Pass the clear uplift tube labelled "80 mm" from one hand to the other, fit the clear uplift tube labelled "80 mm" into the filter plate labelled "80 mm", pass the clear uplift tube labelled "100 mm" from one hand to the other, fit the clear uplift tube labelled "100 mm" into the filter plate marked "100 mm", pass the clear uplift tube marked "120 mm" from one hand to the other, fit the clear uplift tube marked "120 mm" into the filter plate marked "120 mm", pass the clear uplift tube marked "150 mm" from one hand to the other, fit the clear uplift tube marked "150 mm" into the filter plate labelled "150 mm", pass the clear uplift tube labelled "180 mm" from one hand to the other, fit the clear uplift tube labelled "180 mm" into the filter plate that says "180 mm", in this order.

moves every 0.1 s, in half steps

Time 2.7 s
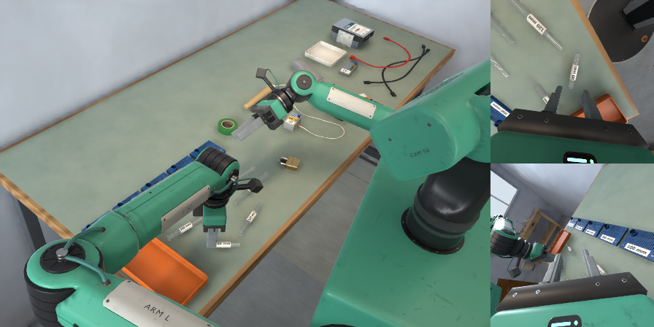C543 R508683472427541446475558578040e636679476 L496711413500600500510500401040e448642335

hold
L501508498
L501520498
L501534498
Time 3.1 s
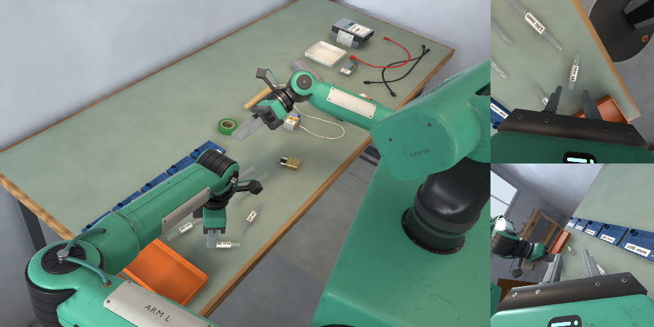C543 R508683472427541446475558578040e636679476 L497713413500600500510500401040e448643336

L499542497500502500500
L501536498
L501524498501502498460
hold
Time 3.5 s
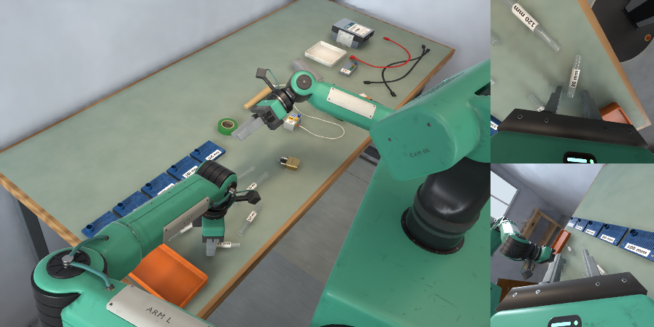C543 R508683472427541446475558578040e636679476 L496721414500600500509500400032e449648336

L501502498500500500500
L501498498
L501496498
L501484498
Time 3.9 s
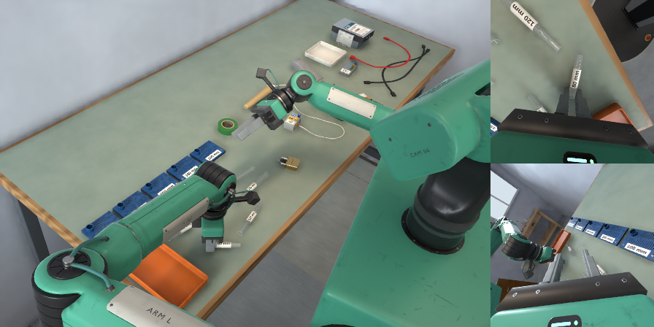C543 R508683472427541446475558578040e636679476 L496721414501600500509500400013e449648336

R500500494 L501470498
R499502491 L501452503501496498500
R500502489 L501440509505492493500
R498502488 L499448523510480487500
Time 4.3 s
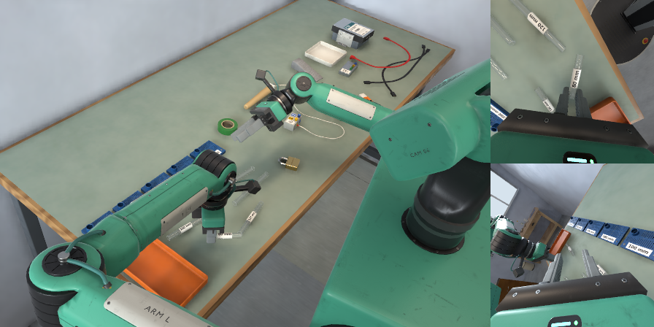C543 R508684471427541446475558578040e636679476 L496712415502600501512501401014e448644335

R498502488 L497464538515468478500
R498502488 L498478551518462473500
R498504488 L498486558521458470500
R498504488 L497488559523456471500
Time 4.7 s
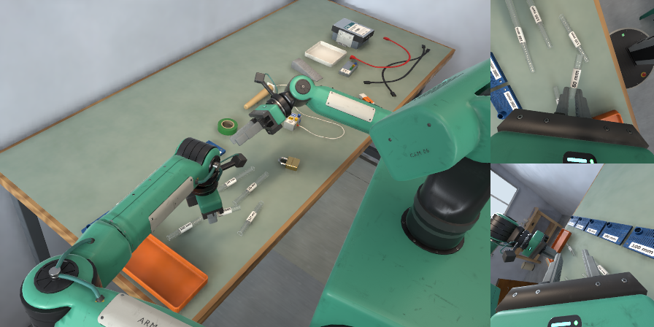C543 R507685469427541446475558578040e636680475 L496706426519597516539508408013e447649332

R498504488 L495486559523456471500
R498504488 L493486560523456471500
R498502488 L494486560523456471500
R498502488 L494484560522456468500
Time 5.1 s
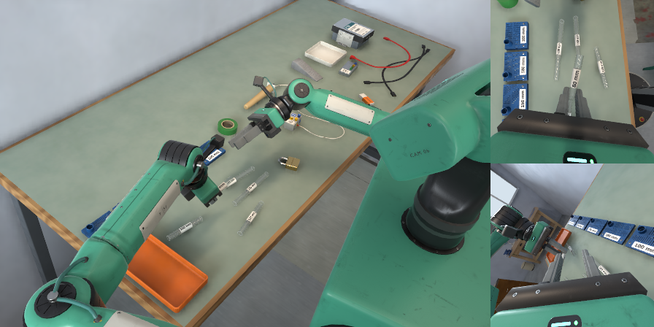C543 R506686467427541446475558578040e636681475 L494704439531587539568509427013e448658329

R498502488 L493484560521456470500
R496504488e496496505 L491486553520460473500
R495504487 L493486543517466479500
R493504486 L496490526512478486500
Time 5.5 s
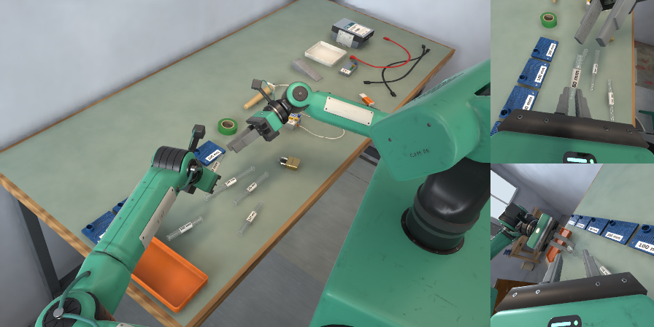C543 R505687465427541446475558578040e636680475 L493701451533574559587501451013e450666329

R490504487 L500494511508490492500
R491504490
L501498498
hold
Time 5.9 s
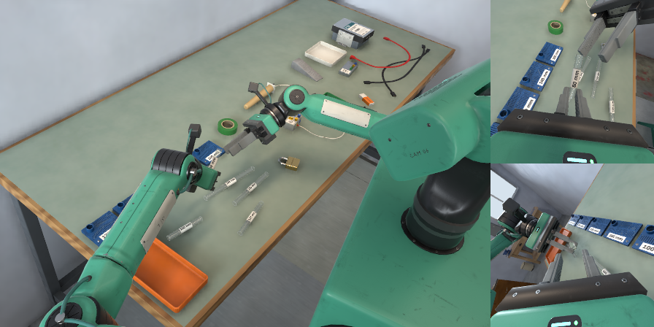C543 R503689464427541446475558578040e634681476 L492700452532570563589499455013e451667328

hold
hold
R491504490
R477510482500498500500
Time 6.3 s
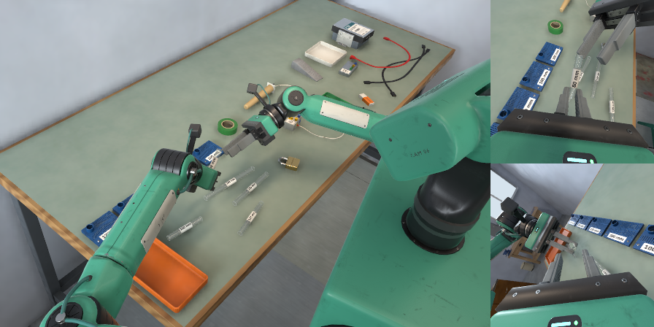C543 R502689463427541445475558577040e634681476 L492701452532571563589499455013e451667328

R462516471
R454522466
R459520468500500500500
R472512478498500499460
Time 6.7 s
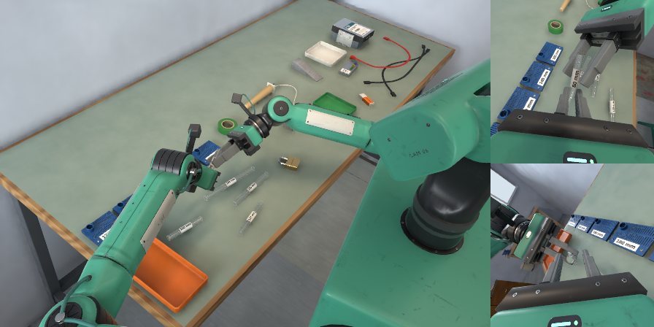C543 R494694457427541445474558577040e625686477 L492701453532571563589499455013e451667328

R488504488
hold
R502498496
L503498499500500500527
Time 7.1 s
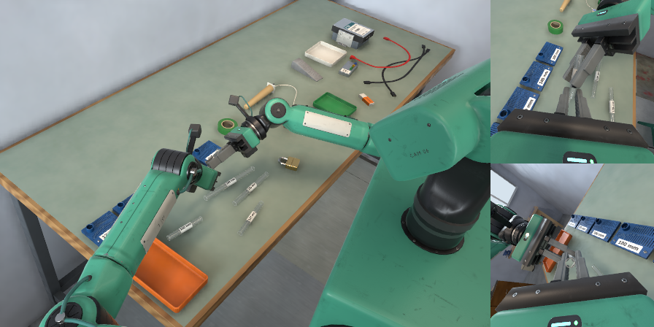C543 R492694456427541445475559577013e623687477 L492701452532571563589499455013e451667328

hold
hold
hold
L500496494
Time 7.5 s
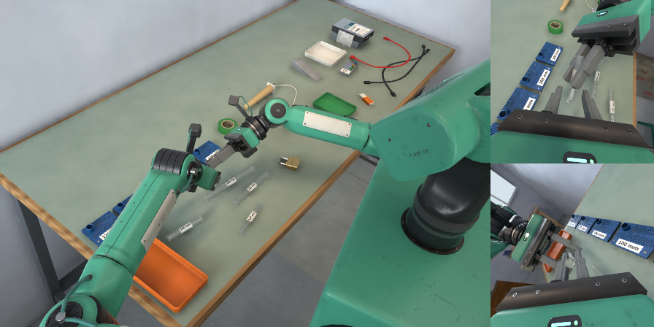C543 R492695456427541445475559577013e623687477 L492701453532571563589499455040e451667328

L495484485
R500498496503498499500 L488472471
R492498492504496500500 L482466460497500503500
R479500487507492499500 L477470451493504506500
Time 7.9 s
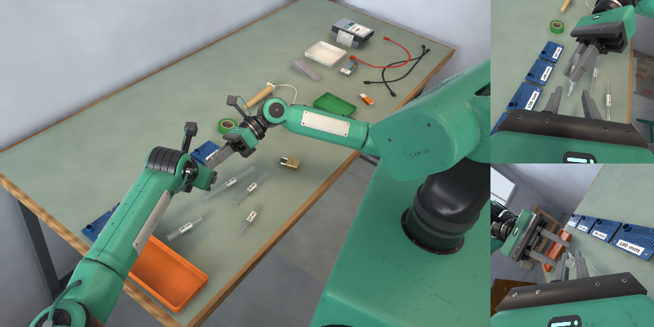C543 R491695455429542444473557577013e622687477 L489695446531572562589500455040e448665324

R453504476515480495500e416524509 L470486438481512514500
R426510465525468493500 L461502421471518523500
R405512458531460493500 L451510408463520528500
R397512455535456493500 L448512401459522531500
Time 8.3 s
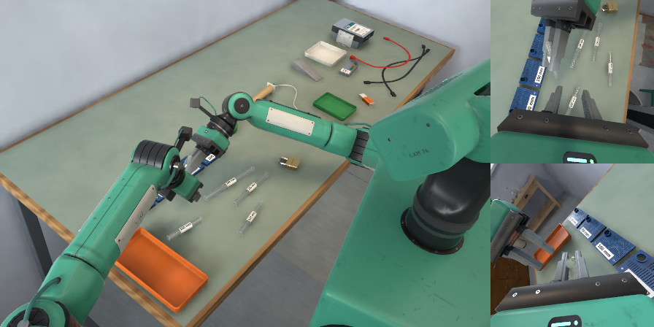C543 R474698449446556437456545578013e598691480 L480696430524588541583504444040e443654319

R396512453536456491500 L448510396457524532500
R397512455536456491500 L446508395457524532500
R397512457538456492500 L450506401459522531500
R399514461536458491500 L455506414463520526500
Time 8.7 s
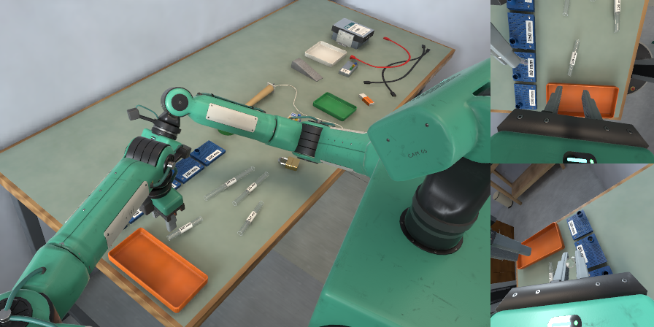C543 R451701440472575440434530569013e560687477 L469698409506599510571503430040e439642315

R412516466531464493500 L469504439473514517500
R431520474526470495500 L484500465485508511500
R459516483516482498500 L495498485
R484510491506494500500
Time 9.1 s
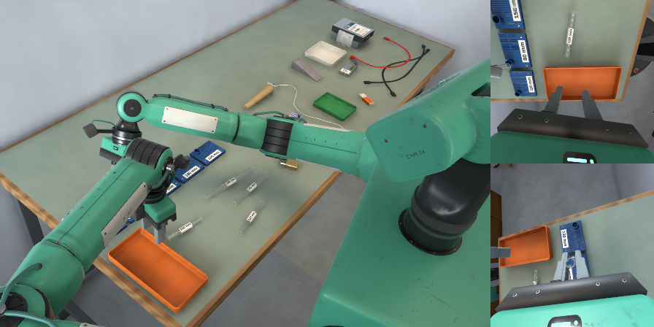C543 R438705436486585448423523559013e537679469 L465698403500600501567501426040e439638314

R499504497502500501500
hold
hold
R501500498
hold
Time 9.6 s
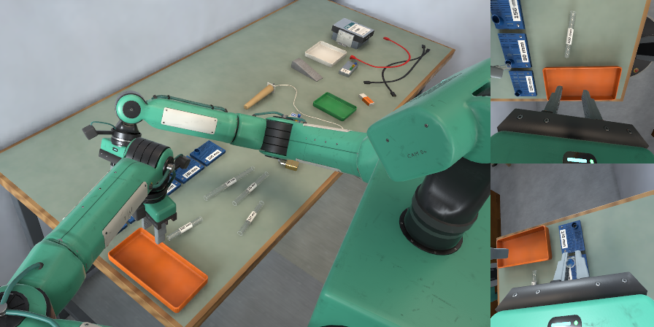C543 R438706436486585449423523559013e536679468 L465698403500600500567500426040e439638314

hold
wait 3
R502498501 L503500499
hold
R503498499
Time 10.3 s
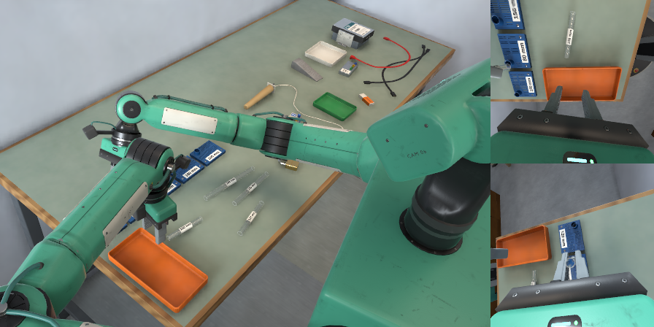C543 R438706436485585449423523559013e537679469 L465699403500600500567500426040e439638314

hold
hold
R503504508
R505508515
R504508510
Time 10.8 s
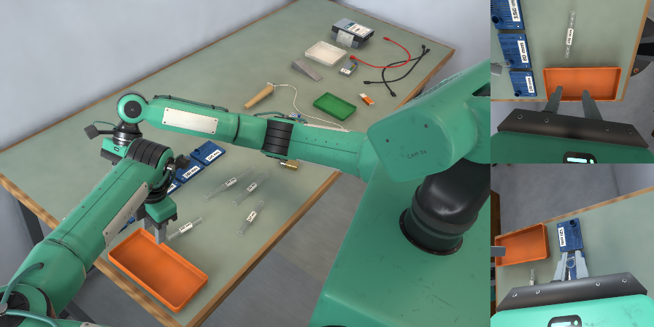C543 R438707438485585449423523559013e537679469 L465699403500600500567500426040e439638314

R501506503
R498508499
R496506498
R496504500
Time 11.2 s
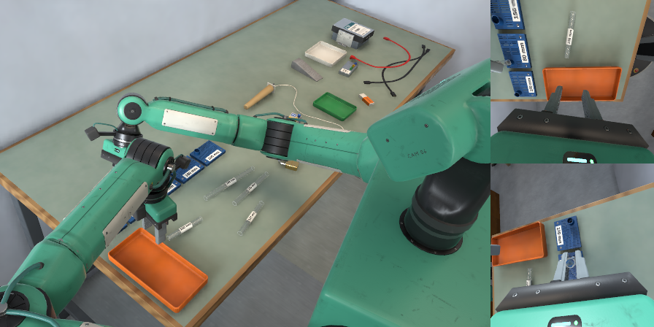C543 R438709438486585449423523559013e537680469 L465699403500600500567500426040e439638314

R495504502
R497504503501500503500
R497502503504500506500
R499502502507500509500
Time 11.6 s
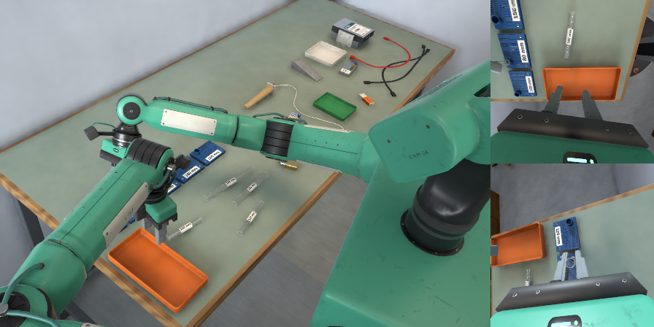C543 R437709439485584449422522559013e537680468 L465699403500600500567501426040e439638314

R502502501511500511500
R504502502512500514500
R504502502510500513500
R506506500510500513500
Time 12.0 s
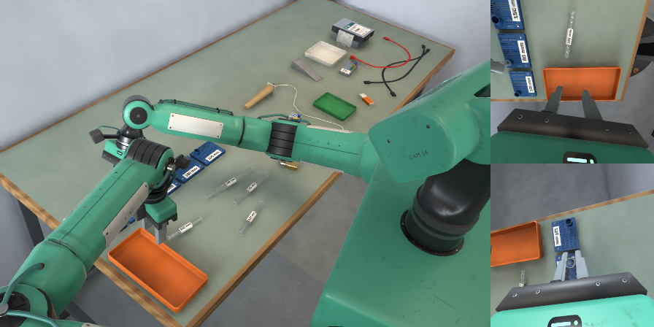C543 R437709438478586454421511560013e540681470 L465699403500600500567500426040e439638314

R506510500510500513500
R507516499509500510500
R507520499508500508500
R506520500508500506500
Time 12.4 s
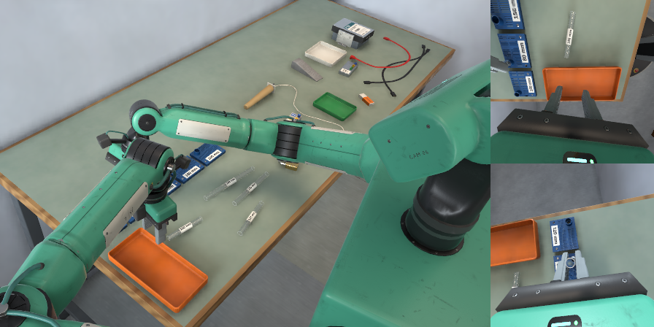C543 R438711438470586459420501560013e545683471 L465699403500600500567500426040e439638314

R506520500507500503500
R504520502503500499500
R504520502500500496500
hold
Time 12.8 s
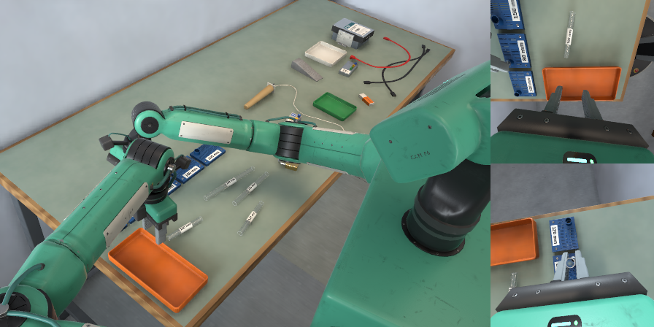C543 R438711438468586460420499560013e545684471 L465698403500600501567501426040e439638314

hold
R504522502499500493500
R503524503499500491500
R504524502503500493500
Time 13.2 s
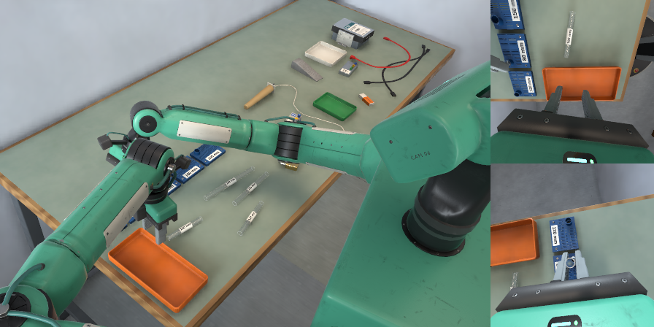C543 R438711438470586459420501560013e544683471 L465699403500600501567501426040e439638314

R504524500508500497500
R506518500507500503500
R506516500504500506500
R506516502497500503500
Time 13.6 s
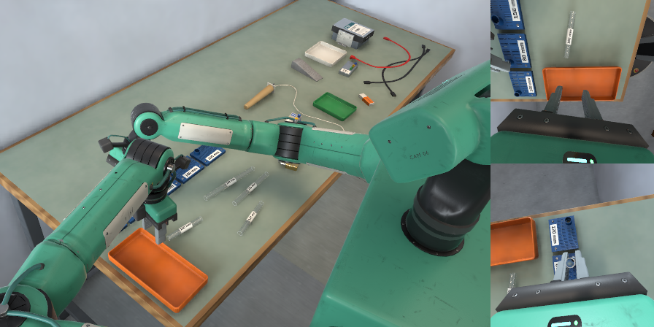C543 R438712437468587462420498560013e545684471 L465699403500600500567500426040e439638314

R505518504494500500500
R506518502497500497500
R504518502502500496500
R504518502502500494500
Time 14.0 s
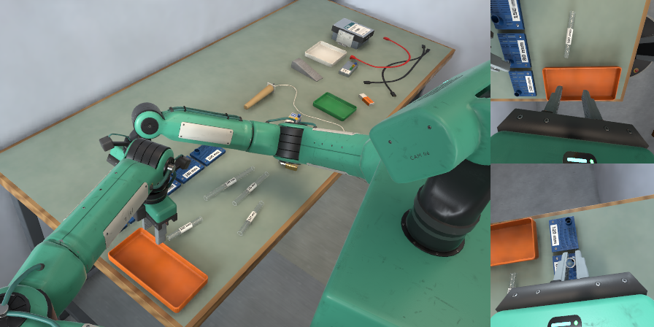C543 R438712438468586460420499560013e545684471 L465698403500600501567501426040e439638314

hold
hold
R504510502
R504502502503500499527
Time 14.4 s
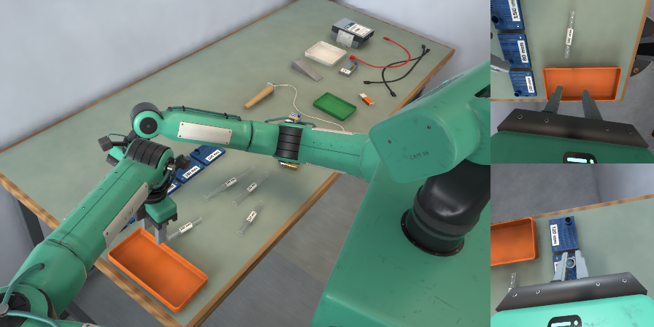C543 R438712438469586460420500560013e545684471 L465699403500600500567500426040e439638314

R504500502
hold
hold
R503494497 L504498500
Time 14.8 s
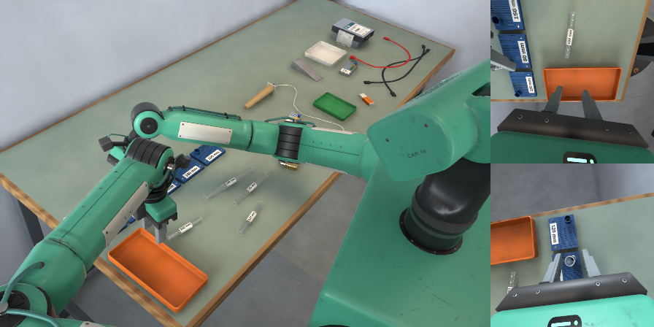C543 R439712438470587461420500560040e545684471 L465699403500600500567500426040e439638314

R507482505 L508506512
R512466512 L515518528
R518448520 L524534551
R519440523 L534544568
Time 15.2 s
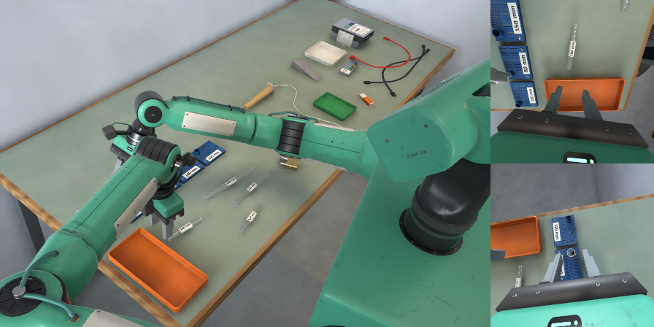C543 R441704441469587461420499560040e547682474 L469704411500600500567500426040e441640321

R515456517 L530544558
R508478506 L521536537500500500500
L508522516
R500496496 L501512503
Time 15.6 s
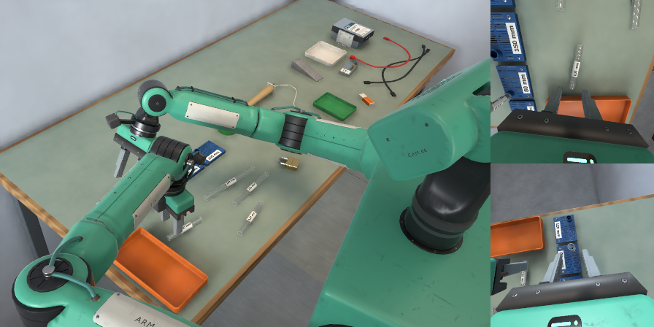C543 R443700443470587461420499560040e547679476 L473711419500600500567500426040e446645331

hold
R501498498
hold
hold
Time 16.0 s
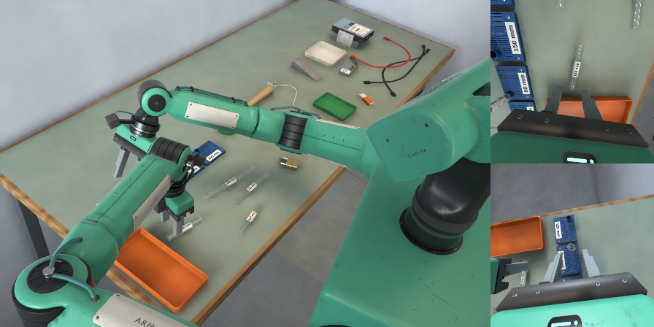C543 R442700443470587461420499560040e547679476 L473711419500600500567500426040e446645331

L502508496
L502520496
L500534496
L500540496
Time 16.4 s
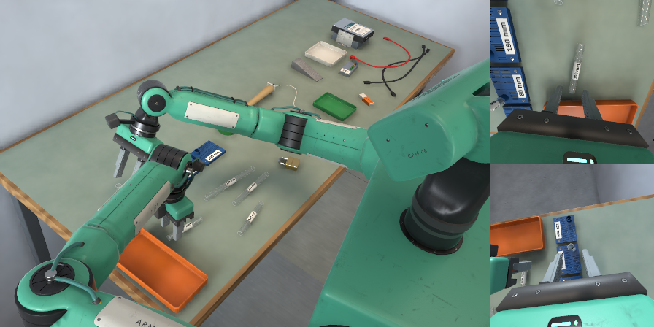C543 R442700443470587461420499560040e547679476 L473717419500600500567500426040e446647331

L500536494
L502524496502500501460
L502510496
hold
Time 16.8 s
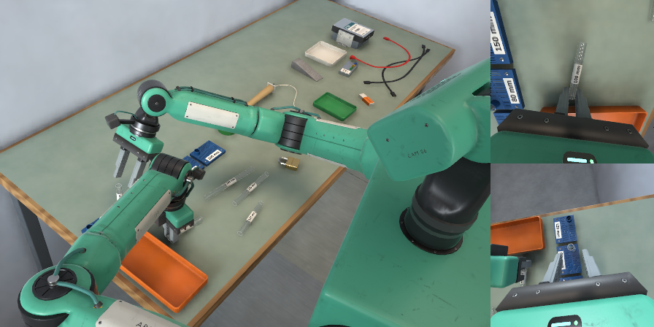C543 R442700443470587461420499560040e547679476 L473721418500600500567500426013e447651331

hold
R504498500498502499500 L499496497
R514494508494506500500 L499486497
R527492518487512501500 L500470500
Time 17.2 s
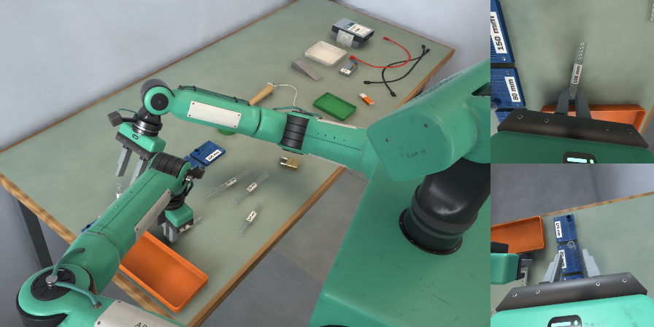C543 R444699445468585459422502563040e549680476 L472720418500600501567500426013e447650330

R552486537478522502500e568512528 L503450508503498497500
R573482554467530501500 L506438522507496494500
R586478564461534501500 L511448552519490486500
R589478567458536502500 L514464582531484478500
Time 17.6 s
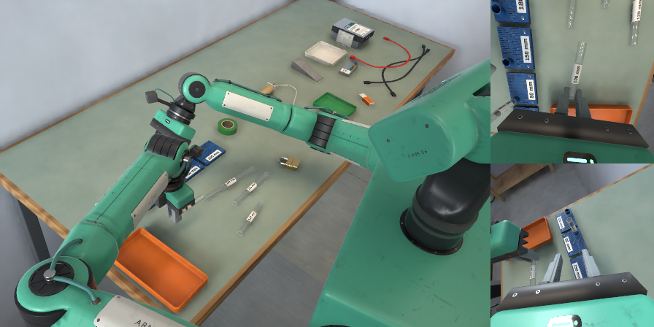C543 R460695456456573448438518576040e569683483 L474709427507599510571502430013e446647331

R588478569458538502500 L513478600537480472500
R586478570458538502500 L512482611543478470500
R588478571458538502500 L513484616543476468500
R588478571460538503500 L513482616543476468500
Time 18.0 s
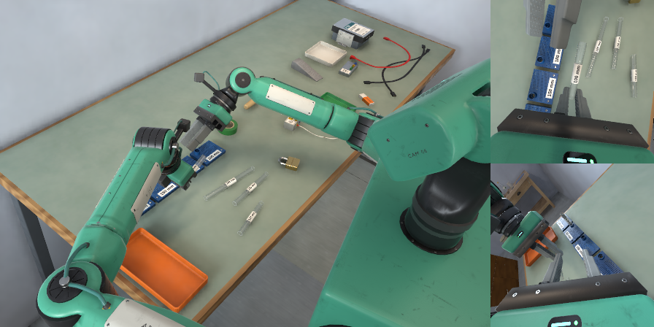C543 R479691472439555443460541582040e598683485 L477705451525588540582502443013e451656336

R579480565462534504500 L512482607542478472500
R567484554466530503500 L508484590539480475500
R539492531478520502500 L505488561527486483500
R515498511489510500500 L502492531515492491500
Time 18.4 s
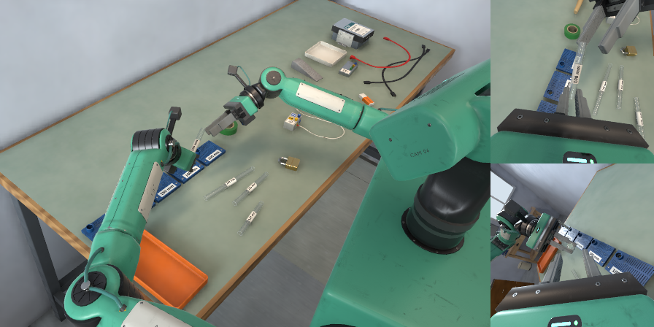C543 R491688481427542446474557578040e618681483 L479702468532572561589500454013e457665341

R500500500496504500500 L500496511
R498500495
L501498498502500501500
hold
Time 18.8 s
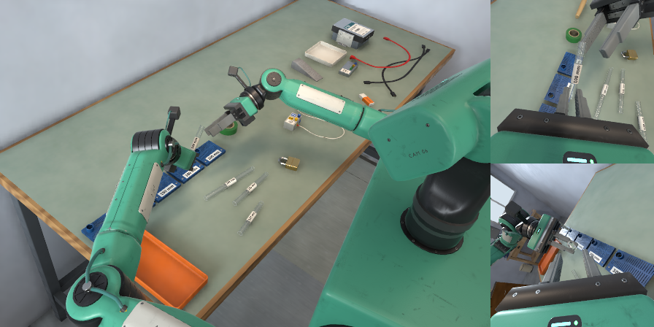C543 R490689481427541446475558578040e618681483 L479702469532571563589500455013e458666341

L502498496
hold
hold
R501498498
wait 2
L500496496
hold
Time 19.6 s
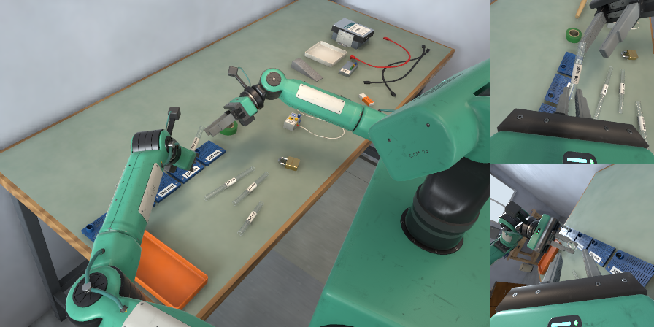C543 R490689481427541446475558578040e618681483 L479702469532571563589500455013e458666341

hold
hold
R491504490
R480510481
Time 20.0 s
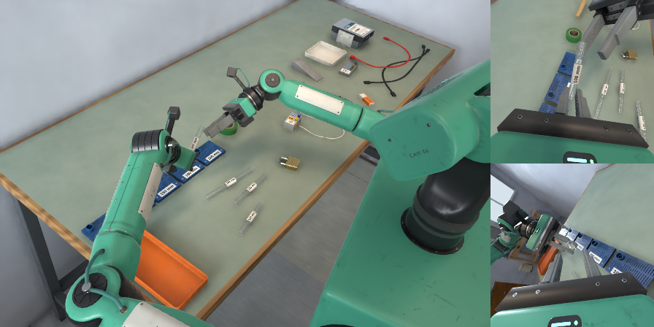C543 R489690480427541446475558578040e618682482 L479702469532571563589500455013e458666341

R463520469
R455524462502502501500
R460520466e466518494
R475512477502500501460
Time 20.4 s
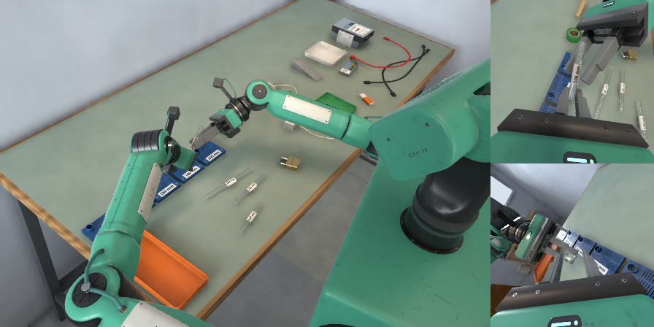C543 R480695474426541447476557578040e611686481 L478702469532571563589500455013e458666341

R488506488 L503498497
hold
hold
L503496497500500500527
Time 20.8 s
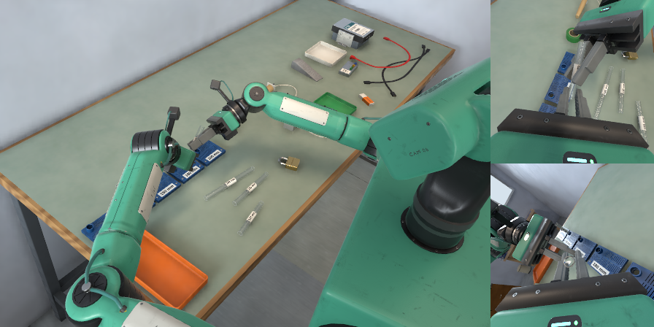C543 R479695473426541446475557578013e609687481 L478702469532571563589500455013e458666341

hold
L502498496
hold
L500496496
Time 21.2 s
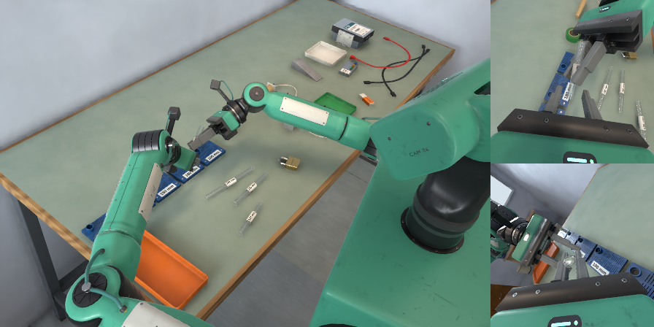C543 R479695474426541447475557578013e609687481 L479702469532571563589500455040e458666341

L495484485
L490472472
R503498499503498499500 L492468462497500501500
R501500503507492499500 L506472455491500505500
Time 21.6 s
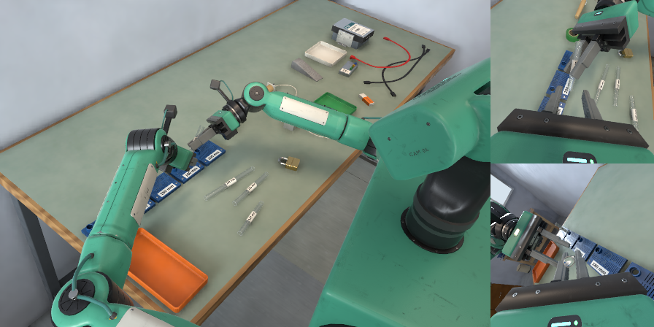C543 R479696474427542446475556579013e609687481 L477697463531572562589500455040e454664337

R501504513515480495500 L536494445478502511500
R502508522525468493500 L565516436465502516500
R503510529530460491500 L586526427457502519500
R504510532532456490500 L595528418454502522500
